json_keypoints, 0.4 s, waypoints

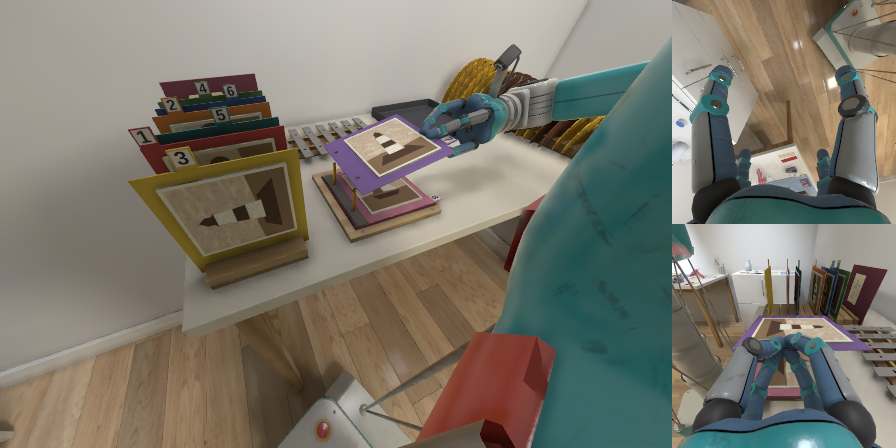R 275 -409 86, 38 92 -9, 64 -33 -70, 1, tips 0 -7 123, 8 0 124, 0 8 122, -8 0 122. L 343 467 347, 0 1 -100, 0 -100 -1, 126, tips 0 73 123, 73 0 123, 0 -73 123, -73 0 123. Base. Head -45 46. Camera 133 -57 247, 49 -49 -72, -71 -71 0
{"right": {"points": [229.2, -519.3, 96.6, 267.9, -405.3, 93.5, 281.6, -412.4, 78.6], "thumb": [0.0, -6.9, 123.0], "index": [8.5, 0.0, 123.8], "middle": [0.0, 7.9, 122.4], "ring": [-7.9, 0.0, 122.3]}, "left": {"points": [343.7, 465.8, 466.7, 343.5, 393.8, 346.1, 343.2, 539.8, 347.3], "thumb": [0.0, 72.7, 123.1], "index": [72.8, 0.0, 123.1], "middle": [0.0, -72.8, 123.1], "ring": [-72.8, 0.0, 123.1]}, "base": [0.0, 0.0, 0.000], "head": [-0.786, 0.802]}

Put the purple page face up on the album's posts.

{"right": {"points": [229.8, -519.7, 87.9, 269.1, -405.9, 87.4, 282.0, -412.2, 73.4], "thumb": [0.0, 22.6, 97.2], "index": [-31.2, 0.0, 81.1], "middle": [0.0, -29.5, 83.5], "ring": [28.6, 0.0, 84.1]}, "left": {"points": [343.7, 465.8, 466.7, 343.5, 393.7, 346.1, 343.3, 539.8, 347.3]}, "base": [-0.1, 0.0, 0.000], "head": [-0.784, 0.801]}
